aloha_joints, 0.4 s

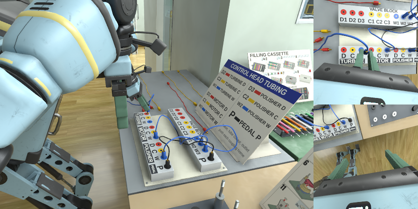R joints 159 85 -96 130 -61 114 -128, 299 -381 311, 0 0 -100, 0 -100 0, 110. L joints 149 -3 -121 118 74 -56 116, 417 -48 124, 47 -9 -88, -19 -98 0, 14. Torso joints 408. Base. Camera 287 -776 525, 21 86 -47, 97 -23 1
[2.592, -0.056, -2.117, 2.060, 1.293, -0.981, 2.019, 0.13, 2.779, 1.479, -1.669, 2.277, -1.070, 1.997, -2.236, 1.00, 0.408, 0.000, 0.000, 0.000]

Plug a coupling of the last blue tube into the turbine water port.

[2.507, -0.041, -2.236, 2.148, 0.895, -0.977, 2.154, 0.00, 2.781, 1.479, -1.668, 2.276, -1.069, 1.999, -2.235, 1.00, 0.407, 0.000, 0.000, 0.000]
